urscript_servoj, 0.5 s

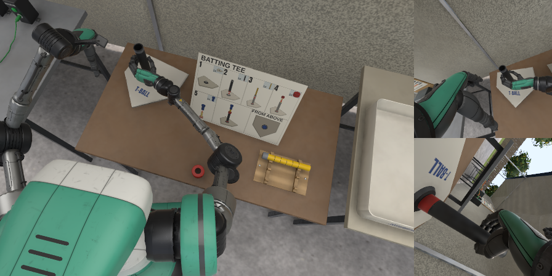R joints 62 19 -57 66 -33 9 -8, 752 19 172, 99 15 0, -15 99 0, 34, tips 15 21 124, 21 71 125, 4 71 125, -13 71 122, -27 74 110. L joints 99 26 -51 89 53 -104 45, 606 102 388, 0 0 -100, -100 0 0, 96, tips 15 12 123, 21 -106 124, 4 -106 125, -13 -107 122, -28 -104 102. Torso joints 174. Base. Camera 84 -221 1057, 33 -1 -94, -4 -100 0
servoj([1.0875, 0.3267, -0.9925, 1.1573, -0.5830, 0.1578, -0.1326]) # right
rq_move(163) # right
set_thumb([0.015, 0.021, 0.124]) # right
set_index([0.021, 0.071, 0.125]) # right
set_middle([0.004, 0.071, 0.125]) # right
set_ring([-0.013, 0.071, 0.122]) # right
set_little([-0.027, 0.074, 0.110]) # right
servoj([1.7237, 0.4545, -0.8855, 1.5490, 0.9178, -1.8179, 0.7881]) # left
rq_move(0) # left
set_thumb([0.015, 0.012, 0.123]) # left
set_index([0.021, -0.106, 0.124]) # left
set_middle([0.004, -0.106, 0.125]) # left
set_ring([-0.013, -0.107, 0.122]) # left
set_little([-0.028, -0.104, 0.102]) # left
set_torso([0.174])
set_base([0.000, 0.000, 0.0000])

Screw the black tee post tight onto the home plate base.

servoj([1.0487, 0.2911, -0.9882, 1.2245, -0.6079, -0.0832, -0.1531]) # right
rq_move(212) # right
set_thumb([0.020, 0.063, 0.107]) # right
set_index([0.020, 0.048, 0.118]) # right
set_middle([0.004, 0.060, 0.121]) # right
set_ring([-0.012, 0.064, 0.121]) # right
set_little([-0.027, 0.068, 0.110]) # right
